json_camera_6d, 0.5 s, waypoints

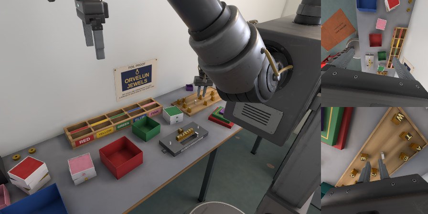R 260 -79 1268, -4 83 55, -100 -1 -5, 23. L -184 -166 553, -4 83 56, -49 -50 71, 110. Base. Camera 703, 4 -83 -55
{"right": {"position": [0.260, -0.079, 1.268], "rotation": [0.037, 0.550, -0.834, -0.998, -0.014, -0.053], "gripper": 0.023}, "left": {"position": [-0.184, -0.166, 0.553], "rotation": [-0.873, 0.238, -0.425, -0.485, -0.504, 0.714], "gripper": 0.110}, "base": [0.000, 0.000, 0.000]}

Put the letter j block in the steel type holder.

{"right": {"position": [0.276, -0.105, 1.330], "rotation": [-0.394, 0.498, -0.773, -0.918, -0.250, 0.308], "gripper": 0.023}, "left": {"position": [-0.185, -0.165, 0.553], "rotation": [-0.874, 0.235, -0.426, -0.484, -0.504, 0.715], "gripper": 0.110}, "base": [0.000, 0.000, 0.000]}
